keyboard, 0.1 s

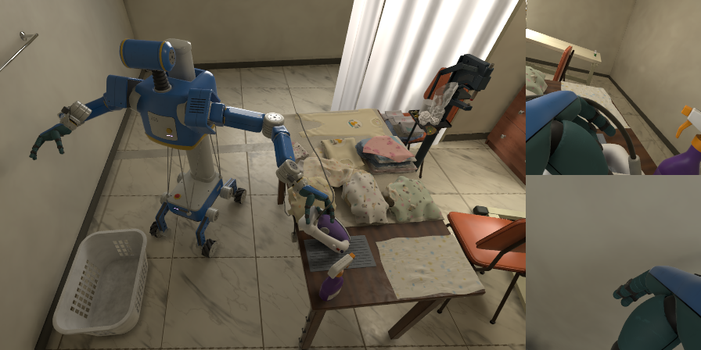R -868 814 882, 14 37 -92, -99 10 -11, 96, tips 15 -12 123, 21 106 124, 4 106 125. L 214 898 619, 6 48 -88, -100 2 -6, 51, tips 15 0 125, 15 -87 126, 6 -44 74. Base. Camera 1837, 0 73 69, 100 0 0

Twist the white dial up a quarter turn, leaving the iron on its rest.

L> f9 s4 x19 thumb 0 -5 -1 index 0 4 0 middle 0 -1 -1
